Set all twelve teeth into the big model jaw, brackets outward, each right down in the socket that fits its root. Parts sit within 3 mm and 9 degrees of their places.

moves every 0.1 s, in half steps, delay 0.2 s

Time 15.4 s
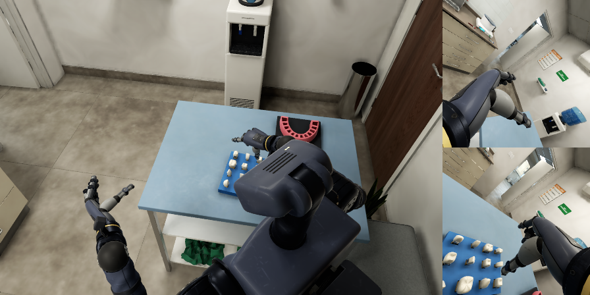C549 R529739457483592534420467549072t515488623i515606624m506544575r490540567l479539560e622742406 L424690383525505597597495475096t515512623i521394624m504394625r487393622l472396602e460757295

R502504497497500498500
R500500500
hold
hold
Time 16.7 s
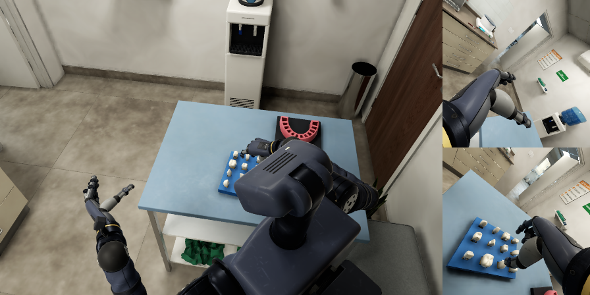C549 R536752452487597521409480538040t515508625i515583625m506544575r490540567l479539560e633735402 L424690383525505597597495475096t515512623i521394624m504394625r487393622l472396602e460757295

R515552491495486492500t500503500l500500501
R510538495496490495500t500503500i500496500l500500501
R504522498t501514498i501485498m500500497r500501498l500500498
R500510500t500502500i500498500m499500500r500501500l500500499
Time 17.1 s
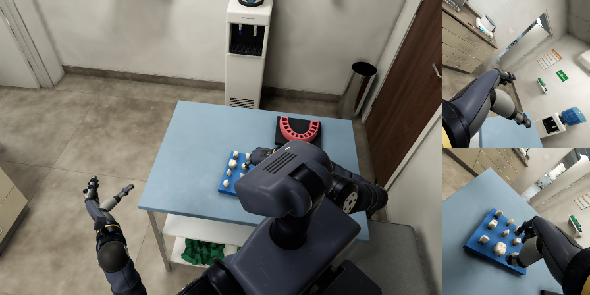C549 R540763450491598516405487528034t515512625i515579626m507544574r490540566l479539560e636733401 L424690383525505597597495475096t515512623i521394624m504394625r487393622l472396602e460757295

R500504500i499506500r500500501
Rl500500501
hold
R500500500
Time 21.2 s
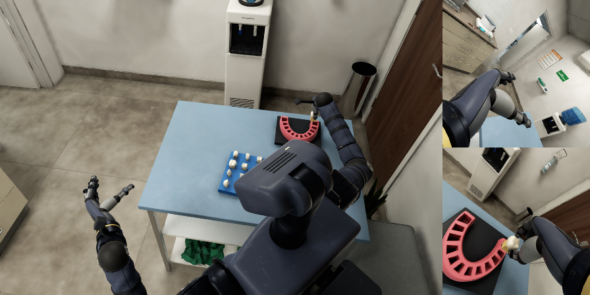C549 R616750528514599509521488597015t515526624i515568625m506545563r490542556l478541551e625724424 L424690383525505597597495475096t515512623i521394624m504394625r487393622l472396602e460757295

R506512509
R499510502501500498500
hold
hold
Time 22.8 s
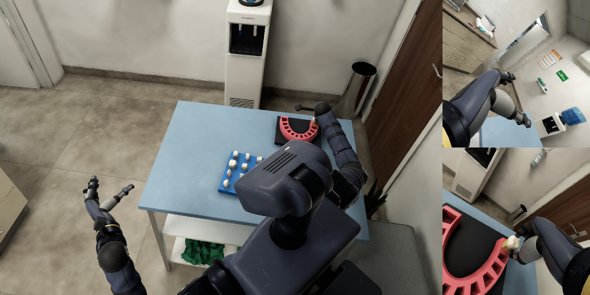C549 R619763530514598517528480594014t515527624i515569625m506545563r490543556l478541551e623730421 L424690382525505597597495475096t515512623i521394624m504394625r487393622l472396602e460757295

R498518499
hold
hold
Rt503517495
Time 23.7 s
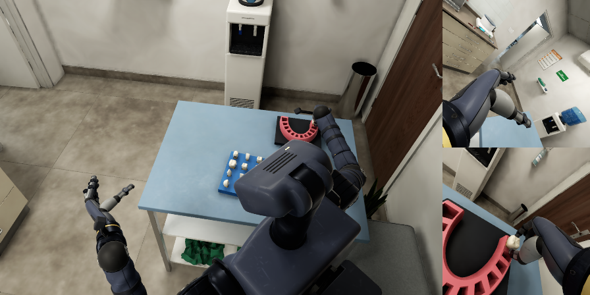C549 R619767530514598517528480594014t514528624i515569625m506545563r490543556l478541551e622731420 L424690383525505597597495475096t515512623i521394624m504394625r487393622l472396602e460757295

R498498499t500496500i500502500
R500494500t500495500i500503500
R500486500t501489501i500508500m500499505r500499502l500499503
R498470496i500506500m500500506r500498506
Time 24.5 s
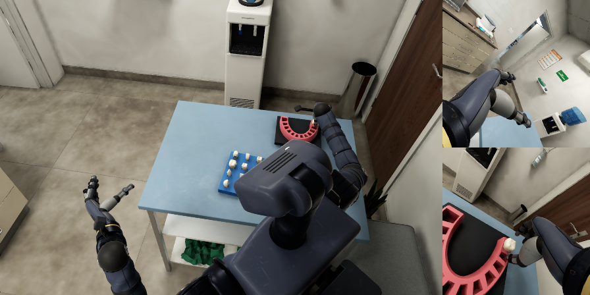C549 R617760529514598516526480595032t515515625i515579626m506544570r490541561l478539556e624729420 L424690383525505597597495475096t515512623i521394624m504394625r487393622l472396602e460757295

R433486460494448498500r500500502
R432494457495444497500r500500502
R433498460495442497500r500500502l500500502
R436500462495442497500r500500502
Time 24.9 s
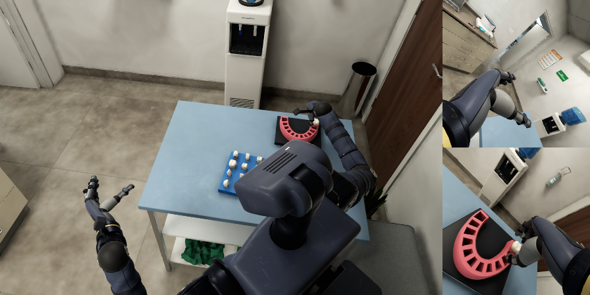C549 R604756521510598517493483598032t515514625i515579626m506543574r490541563l478539558e631727415 L424690383525505597597495475096t515512623i521394624m504394625r487393622l472396602e460757295

R438500463497444498500
R440500464497444498500r500499501
R441500465497442498500r500499501
R443500467496442495500
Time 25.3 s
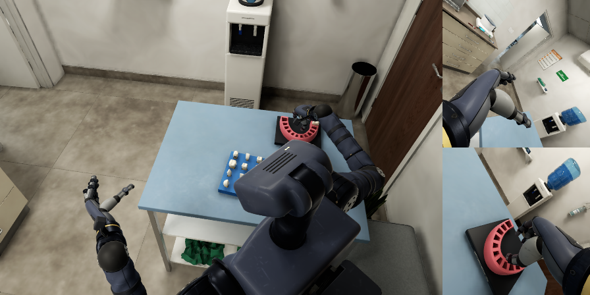C549 R590756513505598518453487587032t515514625i515579626m506543574r490541565l478539559e635724414 L424690383525505597597495475096t515512623i521394624m504394625r487393622l472396602e460757295

R445500468498444496500
R445500468498444496500
R445500468498444496500
R445500468500442496500
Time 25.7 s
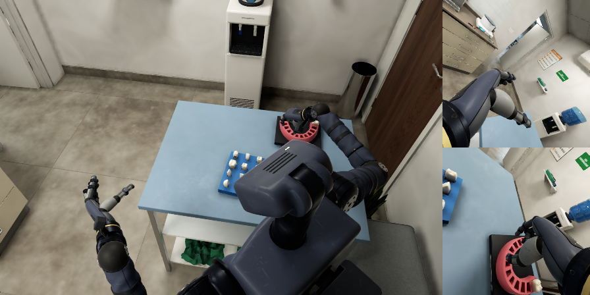C549 R578756506502598517421491561032t515514625i515579626m506543574r490540566l478539559e636720417 L424690383525505597597495475096t515512623i521394624m504394625r487393622l472396602e460757295

R445502468500442496500
R445504468500444496500
R446504469500444496500
R446506469500444496500
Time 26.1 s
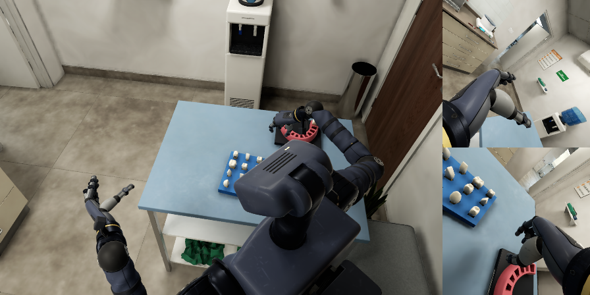C549 R566756499499598517403495522032t515514625i515579626m506543574r490540566l478539559e631719422 L424690383525505597597495475096t515512623i521394624m504394625r487393622l472396602e460757295

R445506468502444497500
R443508467502444497500
R443506467502444497500
R443506467504444498500
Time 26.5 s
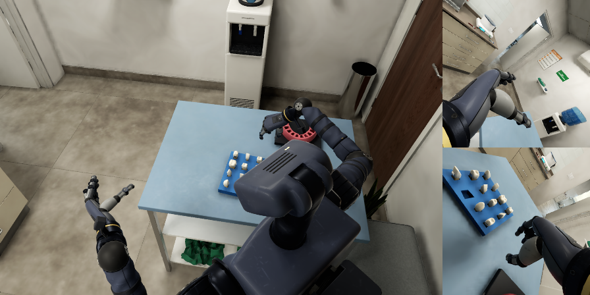C549 R554758492495598517402498481032t515514625i515579626m506543574r490540566l478539559e622721428 L424690383525505597597495475096t515512623i521394624m504394625r487393622l472396602e460757295

R442506464504444498500
R441508463504444498500
R438508463504444498500
R436506462504444498500
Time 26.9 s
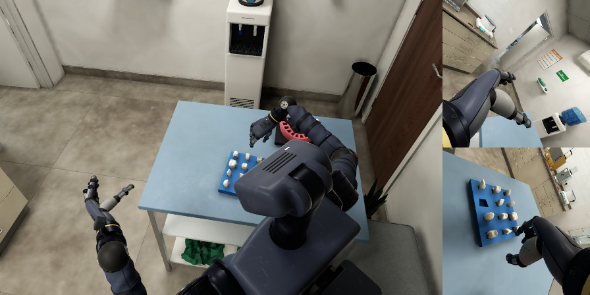C549 R542759485490598517418501442032t515514625i515579626m506543574r490540566l478539559e611723434 L424690383525505597597495475096t515512623i521394624m504394625r487393622l472396602e460757295

R435506461506446499500
R435506461506448499500
R438506463504452500500
R448508470503462499500
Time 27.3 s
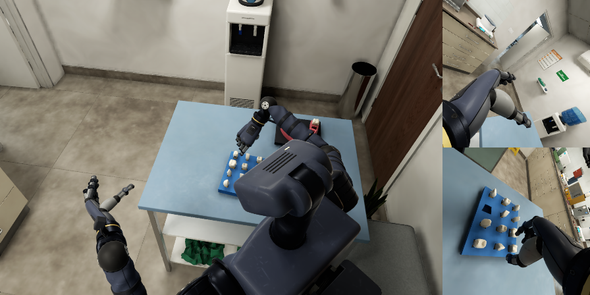C549 R528761476484598515448505415032t515514625i515579626m506543574r490540566l478539559e596725438 L424690383525505597597495475096t515512623i521394624m504394625r487393622l472396602e460757295

R461510475502472501500
R478512486502484501500
R493514496
R500510500
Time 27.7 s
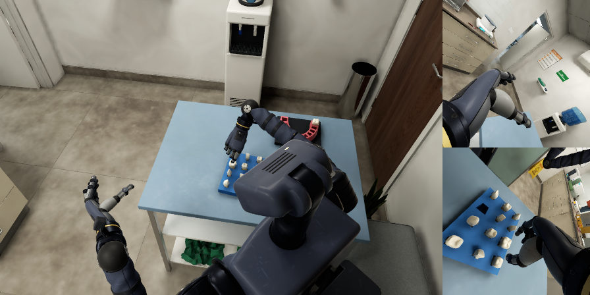C549 R517763470480597513472507404032t515514625i515579626m506543574r490540566l478539559e588725439 L424690383525505597597495475096t515512623i521394624m504394625r487393622l472396602e460757295

hold
R500502500
hold
hold
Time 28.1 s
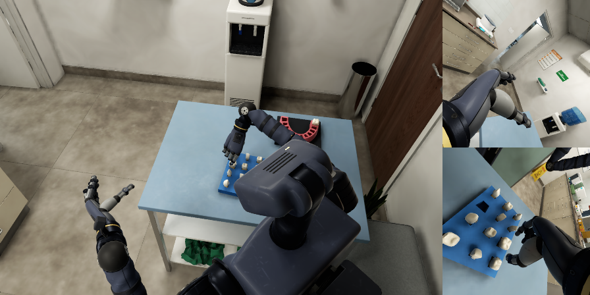C549 R517764470480597513473507404032t515514625i515579626m506543574r490540566l478539559e587726439 L424690383525505597597495475096t515512623i521394624m504394625r487393622l472396602e460757295

hold
R501512498t500505500i500495500
R501526498
R499534497t500505500i500495500
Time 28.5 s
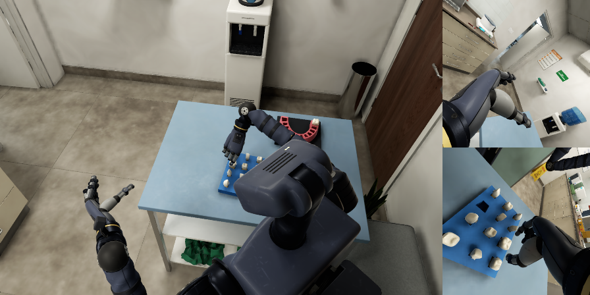C549 R517765470480597513473507404030t515515625i515578626m506543574r490540566l478539559e588726439 L424690383525505597597495475096t515512623i521394624m504394625r487393622l472396602e460757295

R498532499t500505500i500494500
R500526500t500505500i500494500
R502518501t500505500i500494500
Rt500505500i500494500
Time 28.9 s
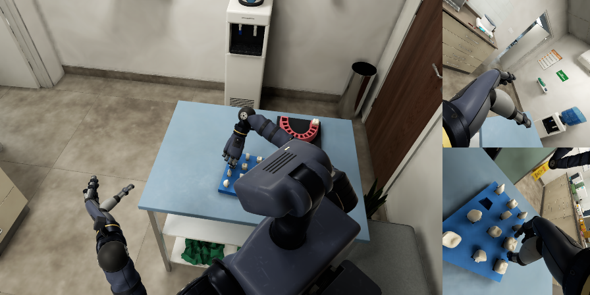C549 R517772470480597513473507404020t515522625i515571626m506543574r490540566l478539559e587728437 L424690383525505597597495475096t515512623i521394624m504394625r487393622l472396602e460757295

R501502498t500501500i500496500
Rt501507498i501492498r500500499
R500500500t501515496i502486496m500500497r500500497l501500497
R500492500t502521494i503482494
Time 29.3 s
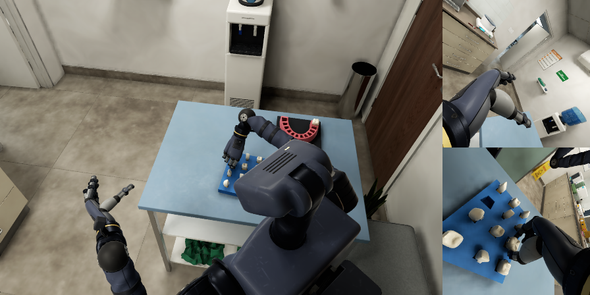C549 R517773470480597513473507404017t515523625i515568626m506543574r490540566l478539559e587729437 L424690383525505597597495475096t515512623i521394624m504394625r487393622l472396602e460757295

R500482500m500500497r500500497
R500468500i502481494m500500497r500500497l501501498
R501458503500502500500m500500497l501501498
R508450510500514500500m500500497r500500497l500500498
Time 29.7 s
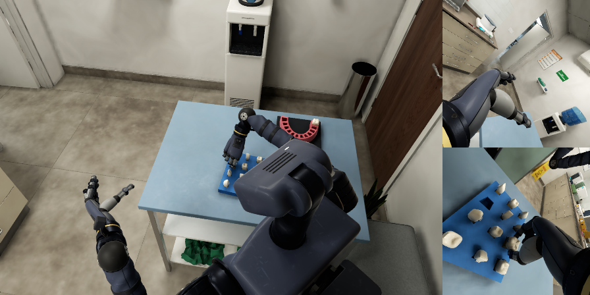C549 R517770470480597513473507404015t515525624i516567625m506543570r490540562l479540556e587728438 L424690383525505597597495475096t515512623i521394624m504394625r487393622l472396602e460757295

R516448515498530499500m500500497l500500498
R530454528500544500500m500500497r500501497l500500498
R542464543500554500500
R547478549500558500500m500501498l500501498
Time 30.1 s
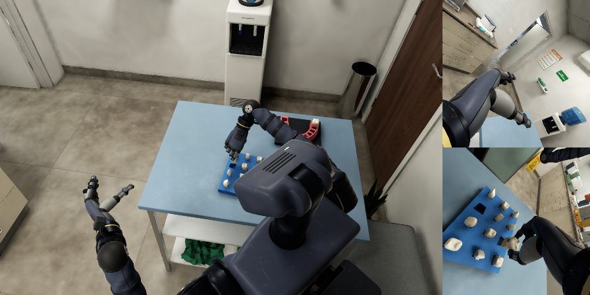C549 R520759474483597516455507411015t515525624i515567625m506543566r491540559l479540553e593725438 L424690383525505597597495475096t515512623i521394624m504394625r487393622l472396602e460757295

R546490548500558500500m500501498r499501498
R544496547500556500500
R542498546500556500500
R541500544502558501500m500501499r500502499l500501499
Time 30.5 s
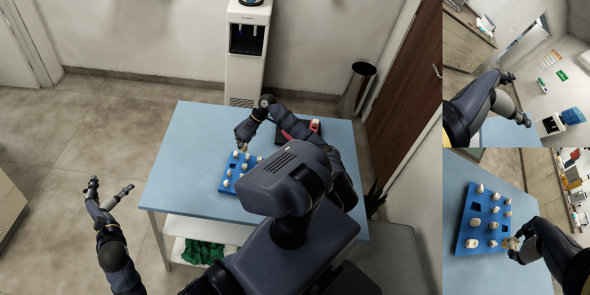C549 R531756484492597521422507438015t515525624i515567625m506544563r490542556l478541551e603724436 L424690383525505597597495475096t515512623i521394624m504394625r487393622l472396602e460757295

R540500542502558501500
R540498542500556500500
R539494543501556498500
R537492542501558498500
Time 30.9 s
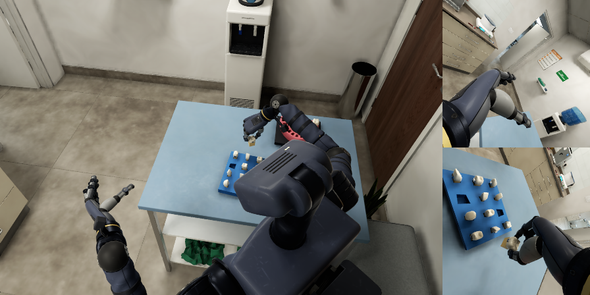C549 R540756493501597523403507476016t515525624i515567625m506545563r490543556l478542551e611723433 L424690383525505597597495475096t515512623i521394624m504394625r487393622l472396602e460757295

R537490542502558501500
R538490541502556501500
R538488541500556500500
R535486541501558498500
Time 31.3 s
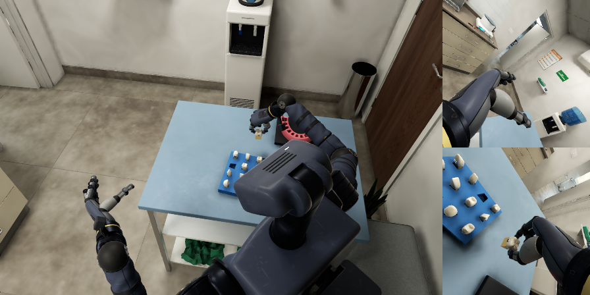C549 R548754503511597521402507518016t515525624i515567625m506545563r490543556l478542551e616722432 L424690383525505597597495475096t515512623i521394624m504394625r487393622l472396602e460757295

R537486542501558498500
R537486542500558500500t500519495
R539486543500558500500
R539488543501556498500
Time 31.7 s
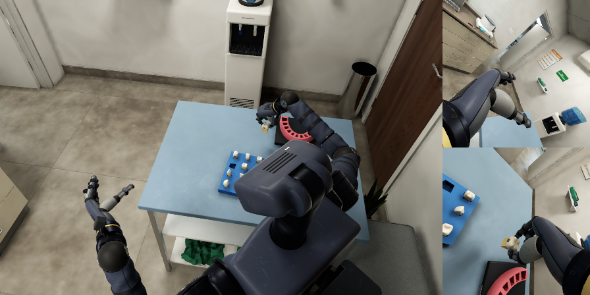C549 R557752511518597514419507558016t515525624i515567625m506545563r490543556l478542551e617720432 L424690383525505597597495475096t515512623i521394624m504394625r487393622l472396602e460757295

R541490544501556498500
R542492546501558498500
R543496548501558498500
R545500549500556500500
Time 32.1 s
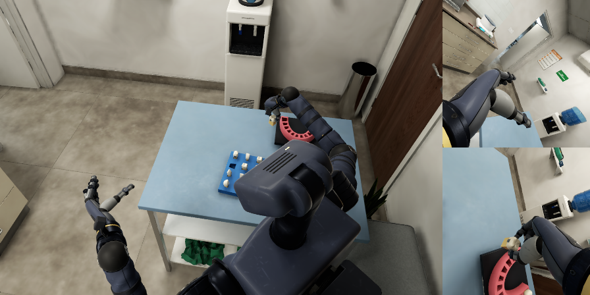C549 R566749521523597505450507586016t514525624i515567625m506545563r490543556l478542551e613720435 L424690383525505597597495475096t515512623i521394624m504394625r487393622l472396602e460757295

R546500550500556500500
R546502550501554498500
R545502549501548498500
R537506540501538498500
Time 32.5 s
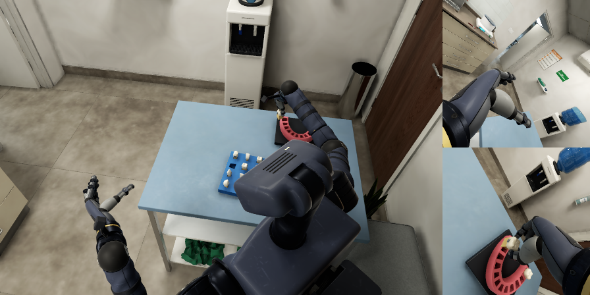C549 R576750531523597495489507599016t514525624i515567625m506545563r490543556l478542551e604717440 L424690383525505597597495475096t515512623i521394624m504394625r487393622l472396602e460757295

R529510530501528498500
R515512517501516498500
R504512505
R500510500
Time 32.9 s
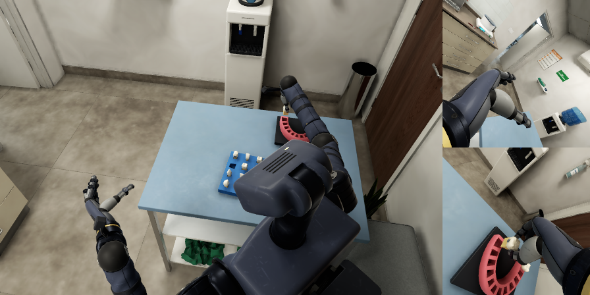C549 R582751538521597490511507599016t514525624i515567625m506545563r490543556l478542551e597714444 L424690383525505597597495475096t515512623i521394624m504394625r487393622l472396602e460757295

hold
hold
R498500499
hold
hold
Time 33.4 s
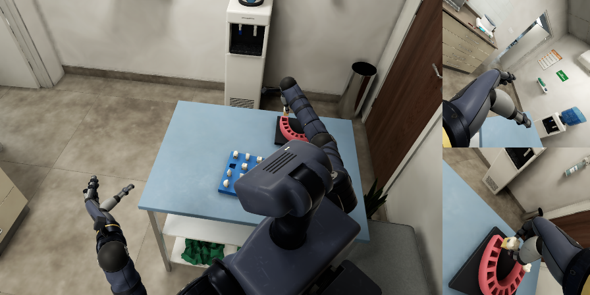C549 R582753538522597491511507599016t514525624i515567625m506545563r490543556l478542551e597715443 L424690383525505597597495475096t515512623i521394624m504394625r487393622l472396602e460757295

R500512500502500501500
R500524500503502502500
R500532500
R502532501
R501526498t502520495
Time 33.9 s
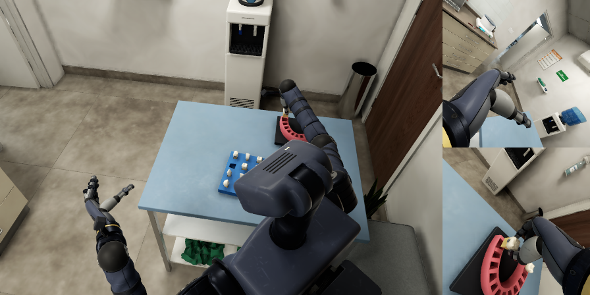C549 R582757538521597492512506599016t514525624i515567625m506545563r490543556l478542551e597716442 L424690383525505597597495475096t515512623i521394624m504394625r487393622l472396602e460757295

R501520498
R500516500
R500518500
R498522499
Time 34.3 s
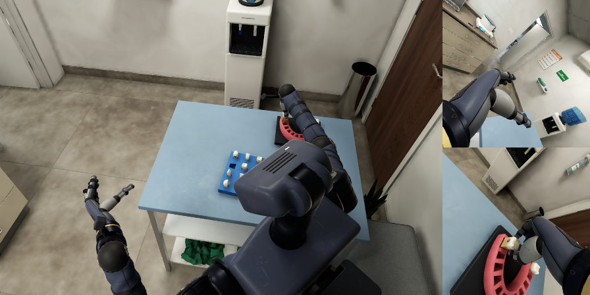C549 R582762538521597492512506599016t514525624i515567625m506545563r490543556l478542551e596718442 L424690383525505597597495475096t515512623i521394624m504394625r487393622l472396602e460757295

R498522499
R500518500
R500514500
hold
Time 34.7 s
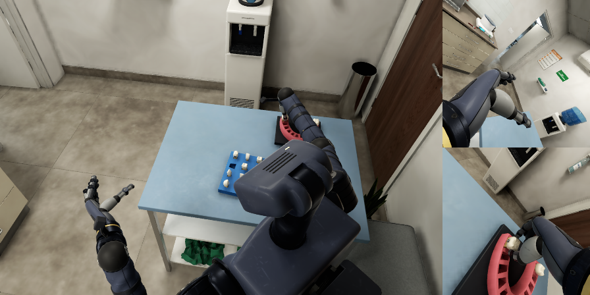C549 R582767538521597492512506599016t514525624i515567625m506545563r490543556l478542551e595719441 L424690383525505597597495475096t515512623i521394624m504394625r487393622l472396602e460757295

hold
R500500500
hold
Rt502515496i502486496
R500502500t501505499i501495499
Rt500499500i500501500
Rt500498500i500502500
R500498500t500497500i500503500
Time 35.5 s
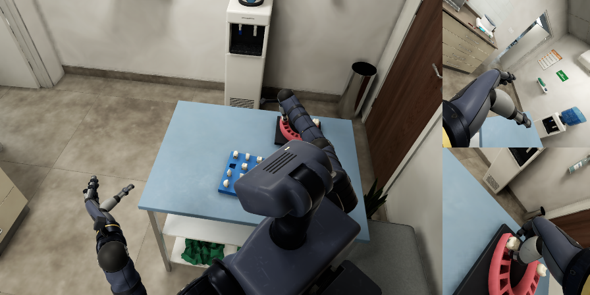C549 R582767538521597492512505599017t514524624i515567625m506545563r490543556l478542551e595719441 L424690382525505597597495475096t515512623i521394624m504394625r487393622l472396602e460757295

R500492500t500496500i500504500
R500482500t500495500i500506500m500499505r500498504l500498504
R498468496m500498507l500499503
R493458489500498500500t501498500m500498507r500498507l501498506
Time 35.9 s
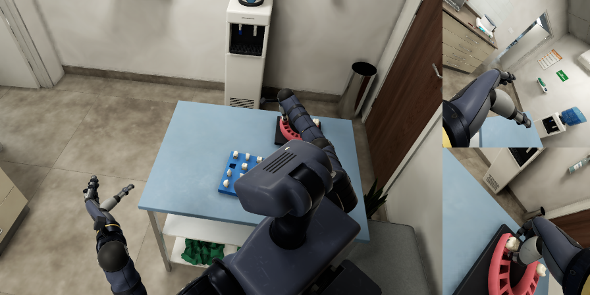C549 R582766538521597492512506599024t514520624i515573625m506545564r490543556l478541551e596719441 L424690383525505597597495475096t515512623i521394624m504394625r487393622l472396602e460757295

R478456467500486500500m500500506r500500504l501500503
R460464444499474497500m500500505r500500502l500500503
R444476420499460497500r500500502l500500502
R431490402498450496500e566518463
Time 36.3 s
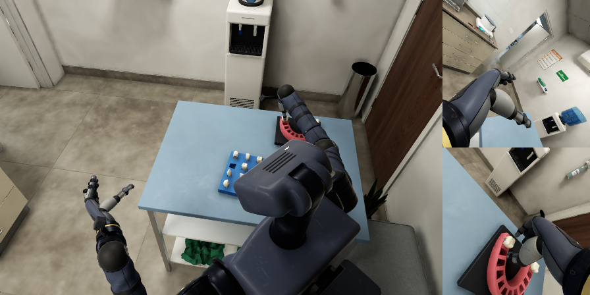C549 R578757532523597495502505600027t515518624i515576625m506543573r490541563l478540557e602721439 L424690383525505597597495475096t515512623i521394624m504394625r487393622l472396602e460757295

R429498399499444494500r500500502
R428504400499442494500r500500502l500500501
R430508404500440496500
R434512406500440496500r500499501
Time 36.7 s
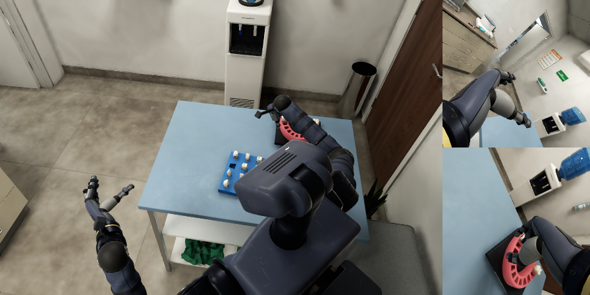C549 R563756512527596505464505593027t515518624i515576625m506543574r490541565l478540558e615724431 L424690383525505597597495475096t515512623i521394624m504394625r487393622l472396602e460757295

R437512406500442496500l501499501
R435514405500442496500
R433514404502442497500
R431512402501442498500
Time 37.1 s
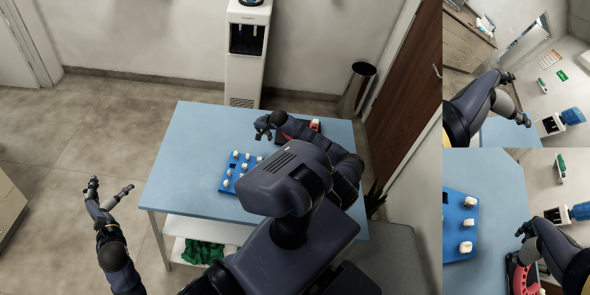C549 R549758492526595518428506570027t515518624i515576625m506543574r490540566l479539560e622724427 L424690383525505597597495475096t515512623i521394624m504394625r487393622l472396602e460757295

R434512406501446498500
R440512415501454498500
R449512430501466498500
R464512449502476501500
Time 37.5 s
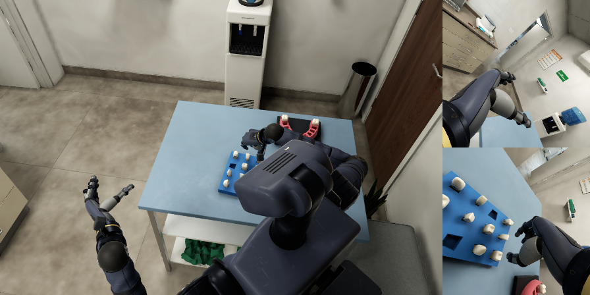C549 R535761473519594529408507537027t515518624i515576625m506543574r490540566l479539560e623725425 L424690383525505597597495475096t515512623i521394624m504394625r487393622l472396602e460757295

R480514471
R495514490499496502500
R500510500
hold
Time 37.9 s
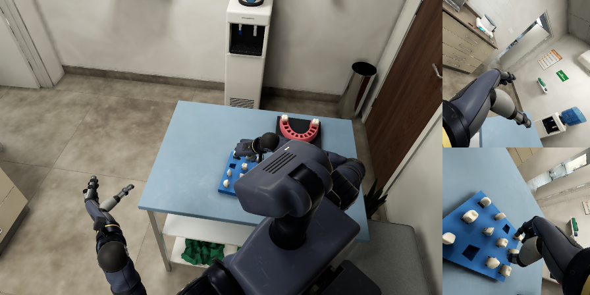C549 R530764466515594531404507527027t515518624i515576625m506543574r490540566l479539560e621728424 L424690383525505597597495475096t515512623i521394624m504394625r487393622l472396602e460757295

R500502500
hold
hold
R500514500t500505500i500495500
R498528499
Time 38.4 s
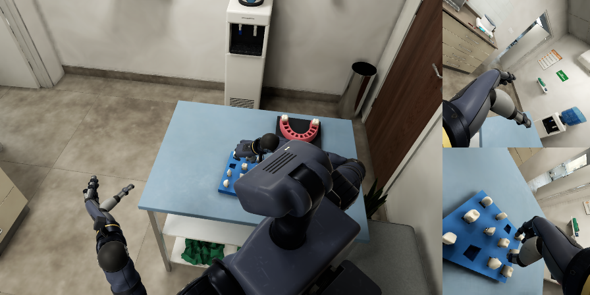C549 R530764466515594531404507527027t515518624i515576625m506543574r490540566l479539560e622728424 L424690383525505597597495475096t515512623i521394624m504394625r487393622l472396602e460757295

R498534499t500505500i500494500
R500532500t500504500i500494500
R500526500t500504500i500494500
R500518500t500504500i500494500
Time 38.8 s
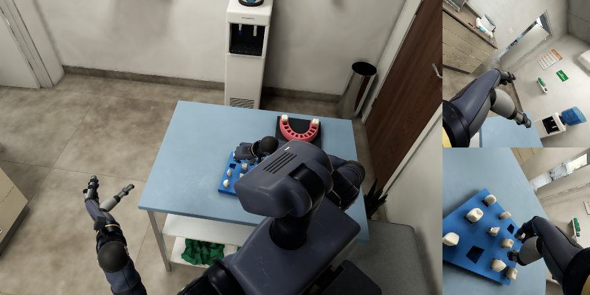C549 R530770466515594531404507527019t515523625i515570626m506543574r490540566l479539560e621730422 L424690383525505597597495475096t515512623i521394624m504394625r487393622l472396602e460757295

R500508500t500505500i501494500
Rt500505500i501494500
Rt500504499i500495499
Rt501511497i502489496m500500498r500501498l500500498
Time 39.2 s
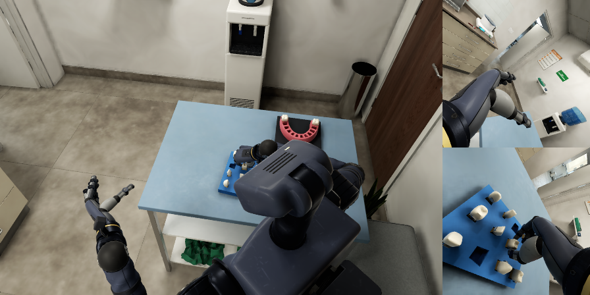C549 R530773466515594531404506527012t515526625i515565626m506543574r490540566l479539560e621731421 L424690383525505597597495475096t515512623i521394624m504394625r487393622l472396602e460757295

R501494498t502518494i503482493m500500497r500500497
R501484498t502519494i503482493m500500497r500500497l501500497
R502468501t502519494i503481493m500500497r500500497
R502456504m500500497r500500497l501501497
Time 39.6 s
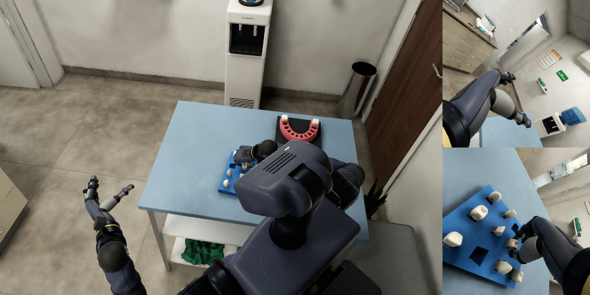C549 R530772466515594531404507527010t515528624i516563625m507543572r490540564l479539558e621730422 L424690383525505597597495475096t515512623i521394624m504394625r487393622l472396602e460757295

R512444515501496498500m500500497r500500497
R524438529500494500500m500500497r500500497l500500498
R542450550498492499500m500500497r500500497l500500498
R553466566498490499500
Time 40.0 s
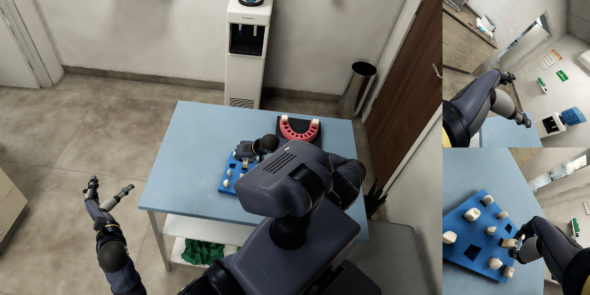C549 R531762468515594532403507525010t516528624i516563625m507543568r490540560l479540555e624724425 L424690383525505597597495475096t515512623i521394624m504394625r487393622l472396602e460757295

R560482573500488500500m500500497r500501498l500501498
R562494574500488500500
R562494574500488500500
R562488574500488500500m500501499r499501499l500501499
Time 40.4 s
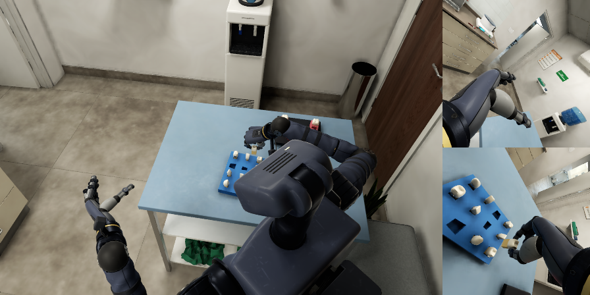C549 R543756482513594532402507518010t516528624i516563625m507544565r491541558l479540552e631712427 L424690383525505597597495475096t515512623i521394624m504394625r487393622l472396602e460757295

R560482573500488500500e504484505
R560478573502488501500e496494507
R561480572500488500500m500501499r500502499
R560480573501488498500
